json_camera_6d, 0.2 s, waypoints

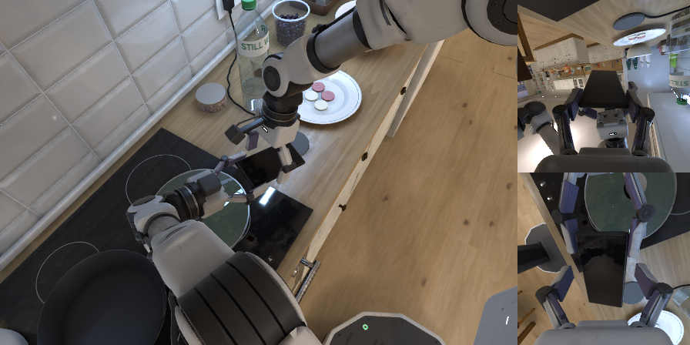R 15 -18 675, -15 66 74, -60 -66 46, 96. L -15 0 659, 79 -37 49, -55 -78 29, 71. Camera 729, -5 -53 -85
{"right": {"position": [0.015, -0.018, 0.675], "rotation": [-0.788, 0.372, -0.491, -0.597, -0.656, 0.461], "gripper": 0.096}, "left": {"position": [-0.015, 0.000, 0.659], "rotation": [-0.276, 0.501, 0.820, -0.553, -0.781, 0.291], "gripper": 0.071}}

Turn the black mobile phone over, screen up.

{"right": {"position": [0.015, -0.018, 0.675], "rotation": [-0.788, 0.372, -0.491, -0.597, -0.656, 0.461], "gripper": 0.096}, "left": {"position": [-0.015, 0.000, 0.658], "rotation": [-0.151, 0.648, 0.747, -0.599, -0.661, 0.453], "gripper": 0.060}}
